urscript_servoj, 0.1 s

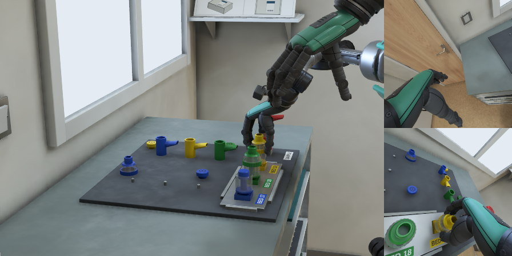R joints 97 68 -93 136 -123 108 -60, 400 -268 77, 1 0 -100, 54 -84 0, 41, tips 13 18 124, 24 73 126, 6 73 126, -9 41 57, -22 42 51. L joints 111 69 -59 116 87 -104 46, 422 266 336, -1 0 -100, -100 -3 1, 96, tips 15 12 123, 21 -106 124, 4 -106 125, -13 -107 122, -28 -104 102. Torso joints 261. Base. Camera 678 1174 553, -7 -96 -28, -100 8 -2
servoj([1.6982, 1.1927, -1.6238, 2.3710, -2.1439, 1.8897, -1.0494]) # right
rq_move(147) # right
set_thumb([0.013, 0.018, 0.124]) # right
set_index([0.024, 0.073, 0.126]) # right
set_middle([0.006, 0.073, 0.126]) # right
set_ring([-0.009, 0.041, 0.057]) # right
set_little([-0.022, 0.042, 0.051]) # right
servoj([1.9327, 1.1980, -1.0317, 2.0290, 1.5144, -1.8067, 0.8106]) # left
rq_move(0) # left
set_thumb([0.015, 0.012, 0.123]) # left
set_index([0.021, -0.106, 0.124]) # left
set_middle([0.004, -0.106, 0.125]) # left
set_ring([-0.013, -0.107, 0.122]) # left
set_little([-0.028, -0.104, 0.102]) # left
set_torso([0.261])
set_base([0.000, 0.000, 0.0000])

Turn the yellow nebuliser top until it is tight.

servoj([1.6856, 1.1381, -1.6151, 2.3287, -2.1008, 1.9662, -0.9342]) # right
rq_move(141) # right
set_thumb([0.014, 0.017, 0.124]) # right
set_index([0.024, 0.075, 0.126]) # right
set_middle([0.006, 0.075, 0.126]) # right
set_ring([-0.009, 0.040, 0.058]) # right
set_little([-0.021, 0.041, 0.052]) # right
servoj([1.9335, 1.1977, -1.0311, 2.0298, 1.5156, -1.8076, 0.8116]) # left
set_base([0.000, 0.000, 0.0002])
